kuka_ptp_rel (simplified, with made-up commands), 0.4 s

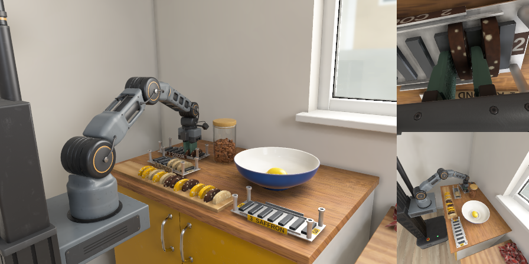R joints -13 53 64 0 63 9, 633 135 932, 0 0 -100, 8 -100 0, 22. Torso joints 518. Base. Camera -378 -805 1362, 73 64 -24, 65 -76 -3

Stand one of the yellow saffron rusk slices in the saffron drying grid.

PTP_REL {A1 0.02, A2 -1.22, A3 0.13, A4 0.00, A5 1.07, A6 -0.02}
GRIP(18.9)
